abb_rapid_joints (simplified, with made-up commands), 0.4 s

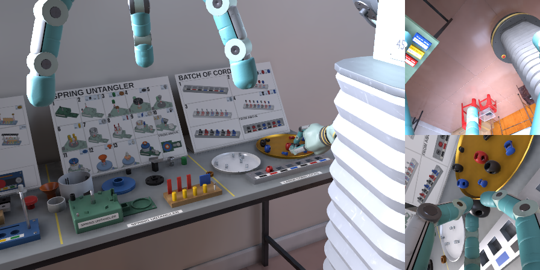R joints -47 -3 31 120 -29 -52 -81, 79 -553 71, 24 -85 -46, -4 46 -89, 15, tips 0 -8 146, 17 10 147, -17 9 147. L joints 122 37 -109 80 -105 118 -91, 538 262 496, 0 0 -100, 0 -100 0, 142, tips 0 82 147, 71 -41 147, -71 -41 147. Torso joints 471. Base. Camera 536 581 553, -12 -93 -34, -99 15 -5
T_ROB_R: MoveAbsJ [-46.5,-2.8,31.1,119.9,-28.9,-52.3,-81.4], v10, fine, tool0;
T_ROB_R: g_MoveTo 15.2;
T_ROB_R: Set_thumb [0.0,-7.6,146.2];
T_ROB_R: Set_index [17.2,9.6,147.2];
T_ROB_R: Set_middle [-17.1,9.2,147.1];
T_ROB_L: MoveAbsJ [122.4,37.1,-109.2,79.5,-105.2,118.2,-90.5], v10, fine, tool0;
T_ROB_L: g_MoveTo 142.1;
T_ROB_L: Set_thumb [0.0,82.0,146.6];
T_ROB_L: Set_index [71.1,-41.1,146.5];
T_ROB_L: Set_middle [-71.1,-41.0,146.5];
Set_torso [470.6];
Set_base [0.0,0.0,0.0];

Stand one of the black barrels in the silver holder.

T_ROB_R: MoveAbsJ [-44.1,-10.7,28.6,115.0,-57.9,-46.3,-70.5], v100, fine, tool0;
T_ROB_R: g_MoveTo 0.3;
T_ROB_R: Set_thumb [0.0,-5.8,144.9];
T_ROB_R: Set_index [10.5,7.6,144.6];
T_ROB_R: Set_middle [-10.1,7.6,144.5];
T_ROB_L: MoveAbsJ [122.5,37.1,-109.2,79.5,-105.2,118.3,-90.5], v10, fine, tool0;
